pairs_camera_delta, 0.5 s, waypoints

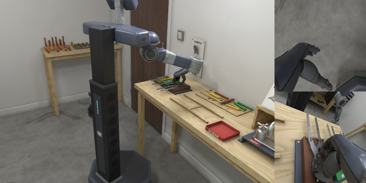R 315 -50 1858, -4 91 41, -100 -6 4, 2, tips 18 33 106, 18 58 108, 7 43 67, -10 40 59, -21 40 54. L -378 227 2213, 26 97 -1, 49 -14 -86, 96, tips 15 12 123, 21 -106 124, 4 -106 125, -13 -107 122, -28 -104 102. Base. Camera 1612, 0 -91 -41

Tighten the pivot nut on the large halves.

R: position x=+5 y=+2 z=+0 rotation rx=-0.3 ry=+55.7 rz=+25.1 grip=-2 thumb thumb_x=+0 thumb_y=+7 thumb_z=-3 index index_x=+1 index_y=-8 index_z=-4 middle middle_x=+0 middle_y=+1 middle_z=-4 ring ring_x=-1 ring_y=+2 ring_z=-2 little little_x=+0 little_y=+1 little_z=-1 | L: position x=+0 y=+0 z=-1 rotation rx=+0.1 ry=+0.0 rz=+0.0 | base forward=+0 left=+0 turn_left=+0.0
